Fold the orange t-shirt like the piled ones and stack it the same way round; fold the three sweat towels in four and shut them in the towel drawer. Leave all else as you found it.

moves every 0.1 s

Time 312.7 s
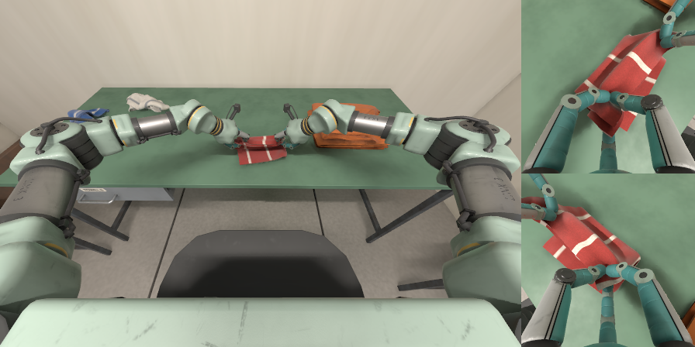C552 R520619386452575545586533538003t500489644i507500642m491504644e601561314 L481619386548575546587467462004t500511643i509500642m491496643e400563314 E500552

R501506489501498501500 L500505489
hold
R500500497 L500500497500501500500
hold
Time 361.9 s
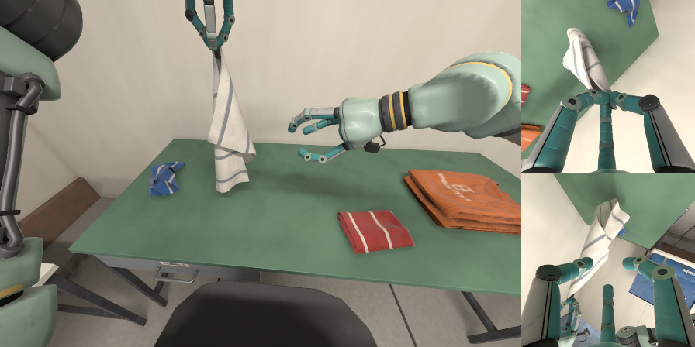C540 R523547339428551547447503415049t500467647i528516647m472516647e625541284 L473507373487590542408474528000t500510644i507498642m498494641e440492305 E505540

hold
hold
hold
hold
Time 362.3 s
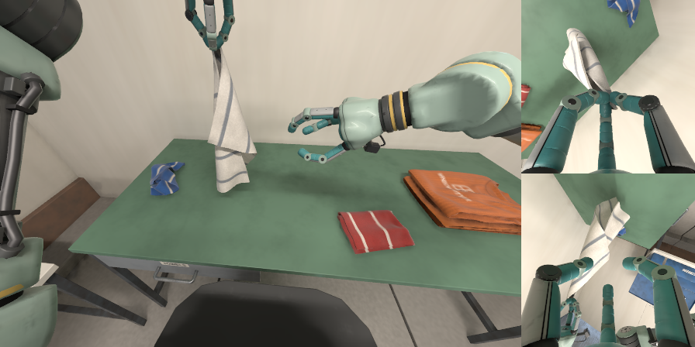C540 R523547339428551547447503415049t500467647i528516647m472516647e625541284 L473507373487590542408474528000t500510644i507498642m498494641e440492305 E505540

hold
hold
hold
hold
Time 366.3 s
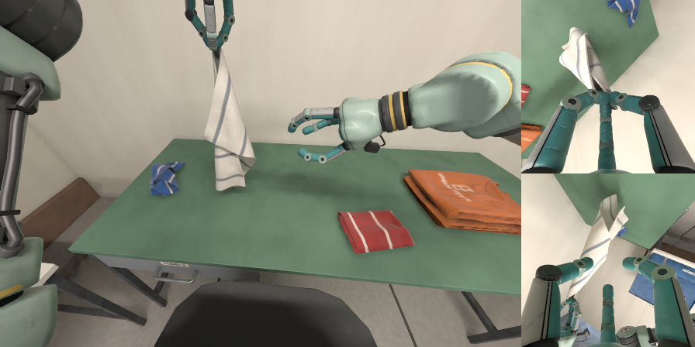C540 R523547339428551547447503415049t500467647i528516647m472516647e625541284 L473507373487590542408474528000t500510644i507498642m498494641e440492305 E505540

hold
hold
hold
hold
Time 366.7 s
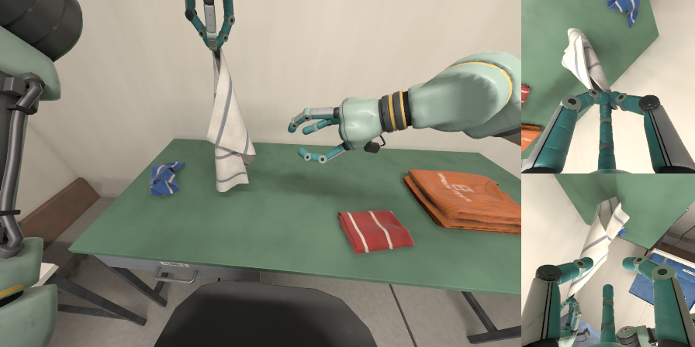C540 R523547339428551547447503415049t500467647i528516647m472516647e625541284 L473507373487590542408474528000t500510644i507498642m498494641e440492305 E505540

hold
hold
hold
hold
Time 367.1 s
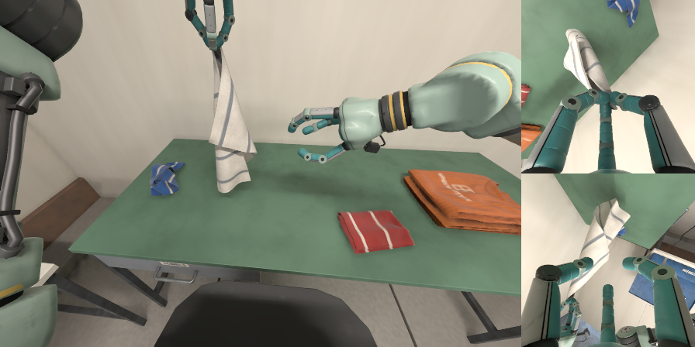C540 R523547339428551547447503415049t500467647i528516647m472516647e625541284 L473507373487590542408474528000t500510644i507498642m498494641e440492305 E505540

hold
hold
hold
hold
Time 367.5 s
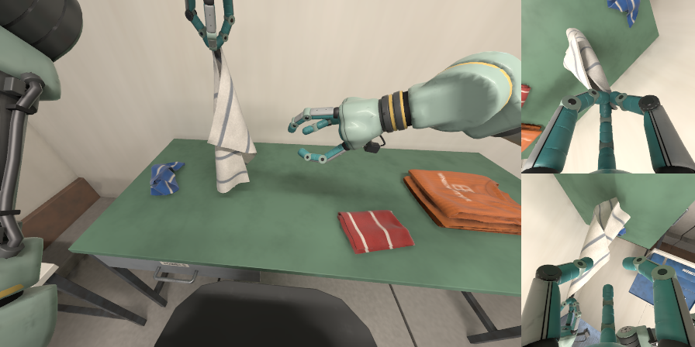C540 R523547339428551547447503415049t500467647i528516647m472516647e625541284 L473507373487590542408474528000t500510644i507498642m498494641e440492305 E505540

hold
hold
hold
hold
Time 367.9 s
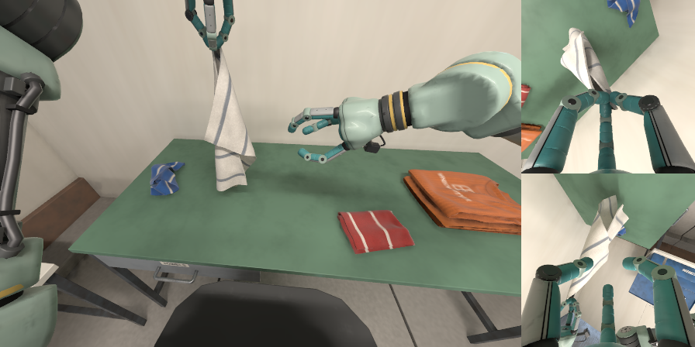C540 R523547339428551547447503415049t500467647i528516647m472516647e625541284 L473507373487590542408474528000t500510644i507498642m498494641e440492305 E505540

hold
hold
hold
hold
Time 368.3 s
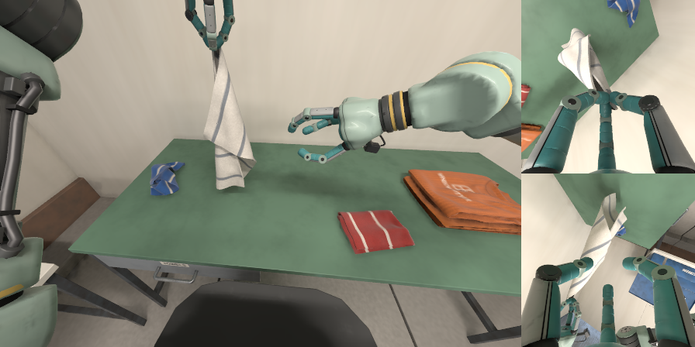C540 R523547339428551547447503415049t500467647i528516647m472516647e625541284 L473507373487590542408474528000t500510644i507498642m498494641e440492305 E505540

hold
hold
hold
hold
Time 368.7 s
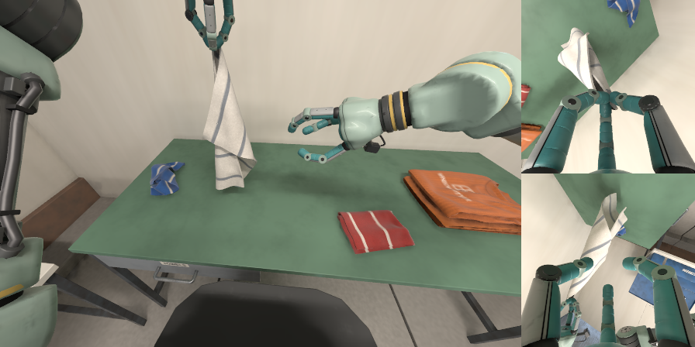C540 R523547339428551547447503415049t500467647i528516647m472516647e625541284 L473507373487590542408474528000t500510644i507498642m498494641e440492305 E505540

hold
hold
hold
hold
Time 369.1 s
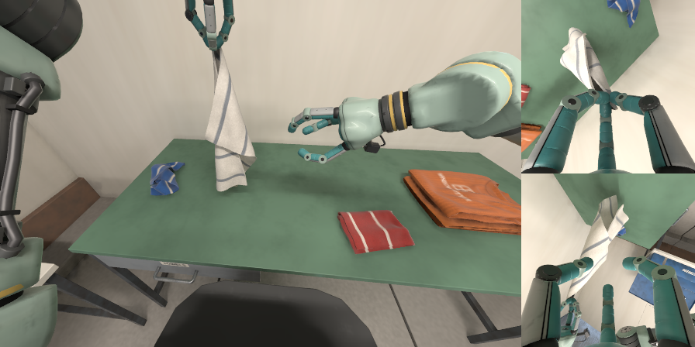C540 R523547339428551547447503415049t500467647i528516647m472516647e625541284 L473507373487590542408474528000t500510644i507498642m498494641e440492305 E505540

hold
hold
hold
hold
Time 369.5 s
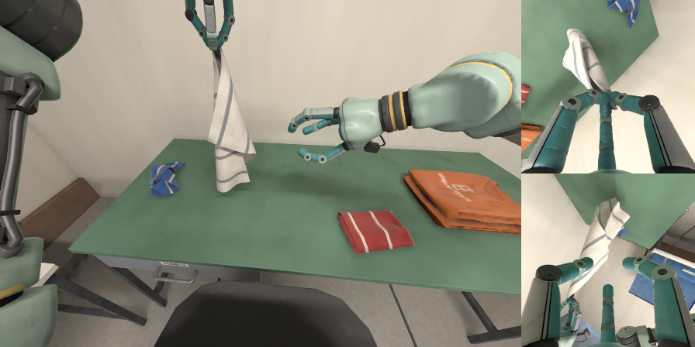C540 R523547339428551547447503415049t500467647i528516647m472516647e625541284 L473507373487590542408474528000t500510644i507498642m498494641e440492305 E505540

hold
hold
hold
hold
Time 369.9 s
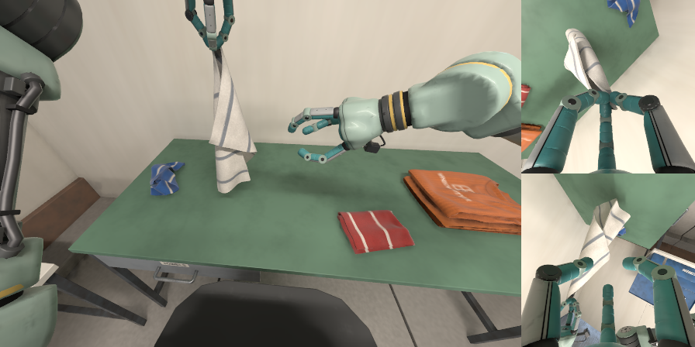C540 R523547339428551547447503415049t500467647i528516647m472516647e625541284 L473507373487590542408474528000t500510644i507498642m498494641e440492305 E505540

hold
hold
hold
hold
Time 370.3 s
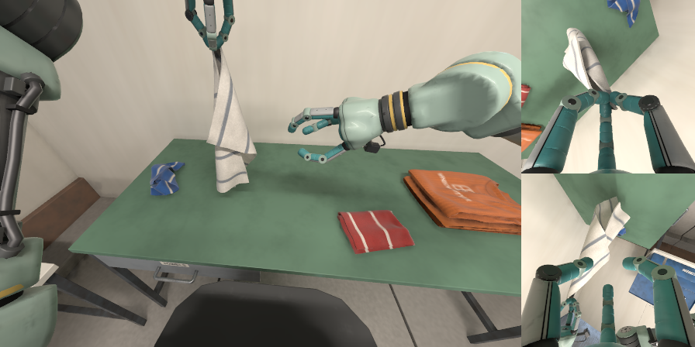C540 R523547339428551547447503415049t500467647i528516647m472516647e625541284 L473507373487590542408474528000t500510644i507498642m498494641e440492305 E505540

hold
hold
hold
hold
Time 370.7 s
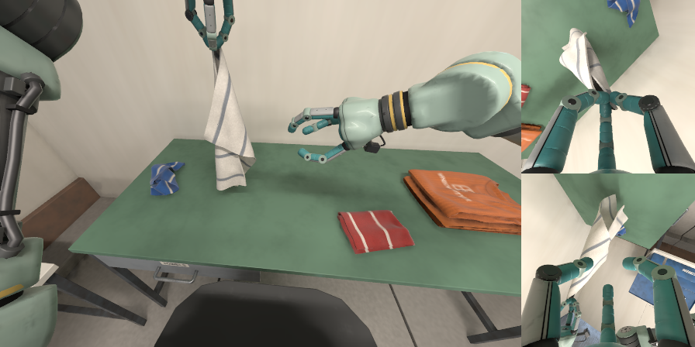C540 R523547339428551547447503415049t500467647i528516647m472516647e625541284 L473507373487590542408474528000t500510644i507498642m498494641e440492305 E505540

hold
hold
hold
hold
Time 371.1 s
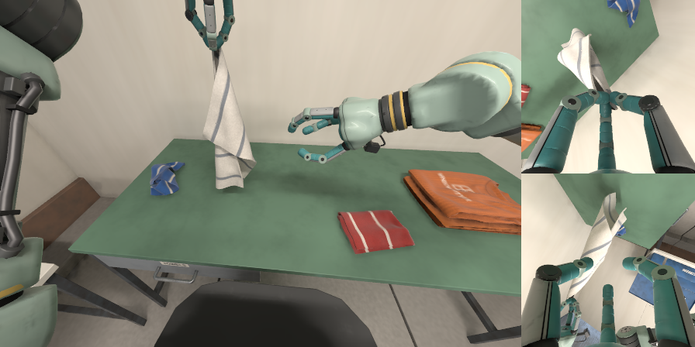C540 R523547339428551547447503415049t500467647i528516647m472516647e625541284 L473507373487590542408474528000t500510644i507498642m498494641e440492305 E505540

hold
hold
hold
hold
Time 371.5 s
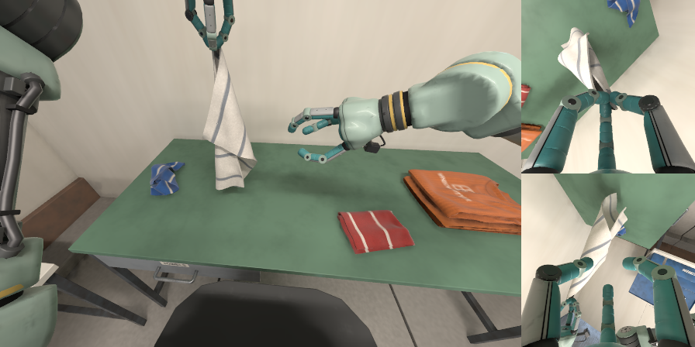C540 R523547339428551547447503415049t500467647i528516647m472516647e625541284 L473507373487590542408474528000t500510644i507498642m498494641e440492305 E505540

hold
hold
hold
hold
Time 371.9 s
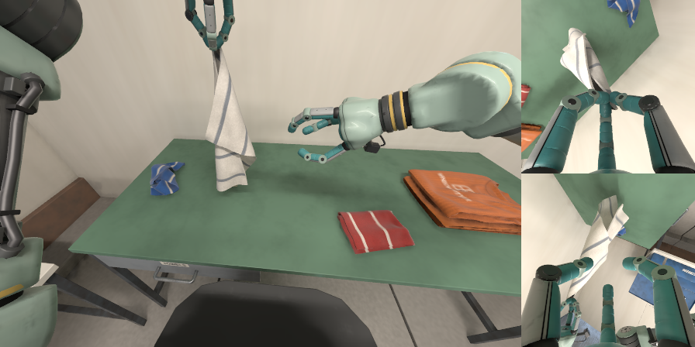C540 R523547339428551547447503415049t500467647i528516647m472516647e625541284 L473507373487590542408474528000t500510644i507498642m498494641e440492305 E505540

hold
hold
hold
hold
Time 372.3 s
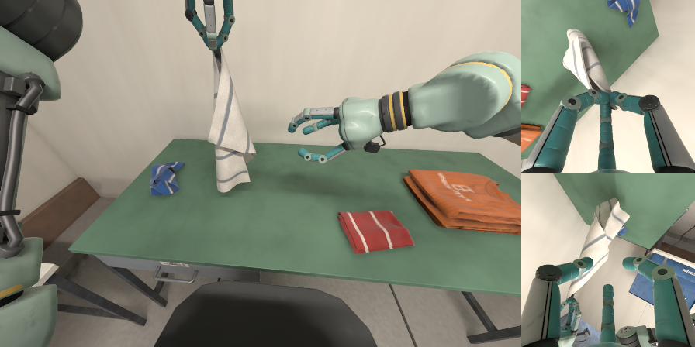C540 R523547339428551547447503415049t500467647i528516647m472516647e625541284 L473507373487590542408474528000t500510644i507498642m498494641e440492305 E505540

hold
hold
hold
hold
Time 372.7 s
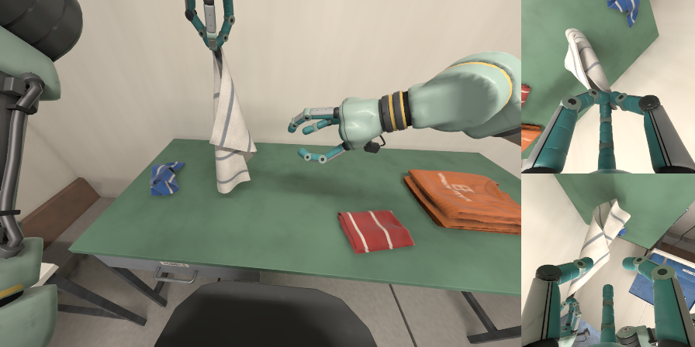C540 R523547339428551547447503415049t500467647i528516647m472516647e625541284 L473507373487590542408474528000t500510644i507498642m498494641e440492305 E505540

hold
hold
hold
hold
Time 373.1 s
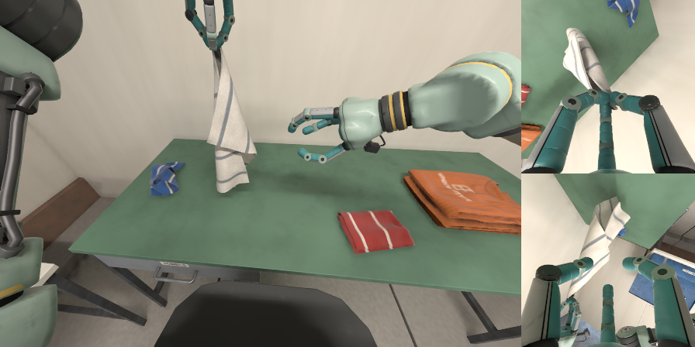C540 R523547339428551547447503415049t500467647i528516647m472516647e625541284 L473507373487590542408474528000t500510644i507498642m498494641e440492305 E505540

hold
hold
hold
hold
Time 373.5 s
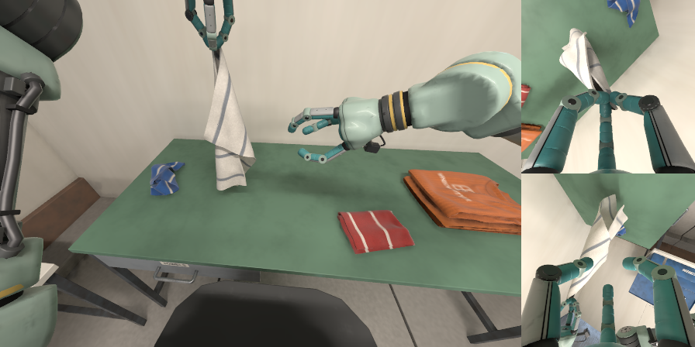C540 R523547339428551547447503415049t500467647i528516647m472516647e625541284 L473507373487590542408474528000t500510644i507498642m498494641e440492305 E505540

hold
hold
hold
hold
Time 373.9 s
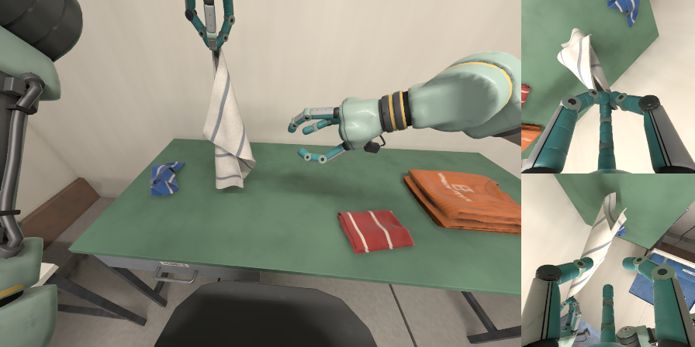C540 R523547339428551547447503415049t500467647i528516647m472516647e625541284 L473507373487590542408474528000t500510644i507498642m498494641e440492305 E505540

hold
hold
hold
hold
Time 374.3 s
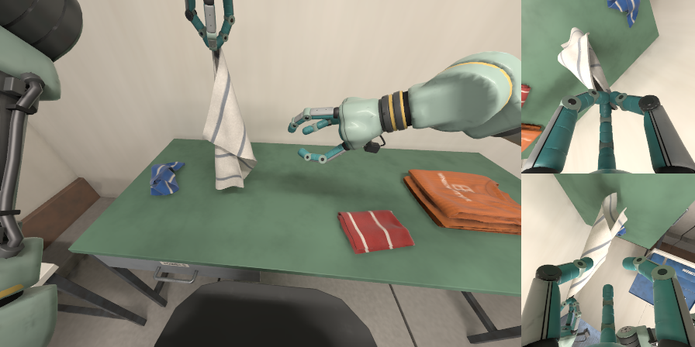C540 R523547339428551547447503415049t500467647i528516647m472516647e625541284 L473507373487590542408474528000t500510644i507498642m498494641e440492305 E505540

hold
hold
hold
hold
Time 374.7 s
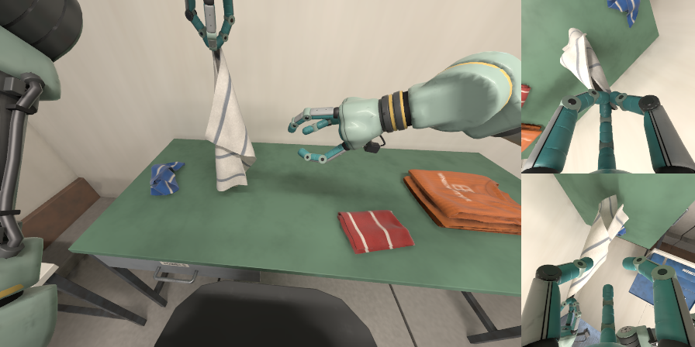C540 R523547339428551547447503415049t500467647i528516647m472516647e625541284 L473507373487590542408474528000t500510644i507498642m498494641e440492305 E505540

hold
hold
hold
hold
